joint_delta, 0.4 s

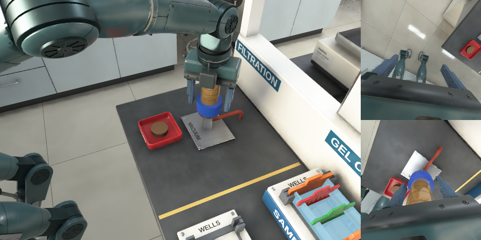R joints -55 144 23 68 -44 66 155, 551 -396 99, 1 0 -100, 49 -87 0, 75. L joints 111 9 -87 85 111 -98 78, 416 -30 238, 0 0 -100, 0 -100 0, 110. Torso joints 360. Camera 177 -715 554, 45 51 -73, 74 -67 -1

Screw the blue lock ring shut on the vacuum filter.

R546508497486514554491535 L500500500501500500500500
